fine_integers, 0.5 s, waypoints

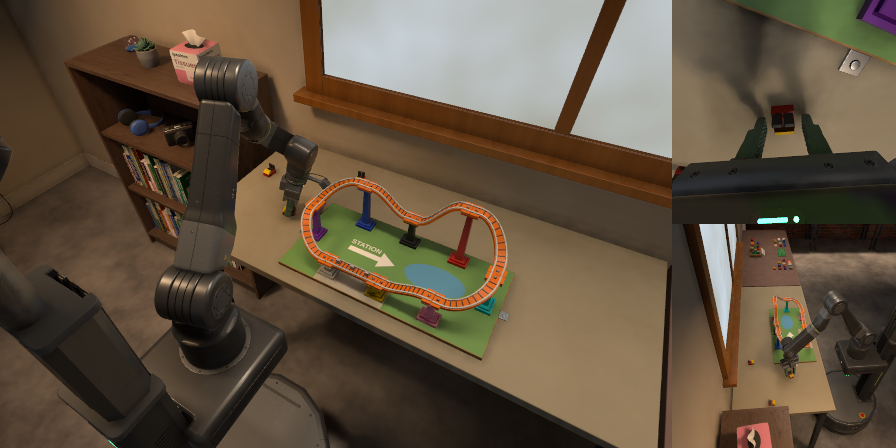R 546 131 823, -10 24 -97, -93 -37 0, 43. Base. Camera -219 -522 1706, 61 38 -70, 51 -86 -2
54566,13081,82286,-24664,16680,3283,4308,0,0,0

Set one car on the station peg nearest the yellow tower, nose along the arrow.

54508,13276,81564,-24658,16676,3254,134,0,-6,0
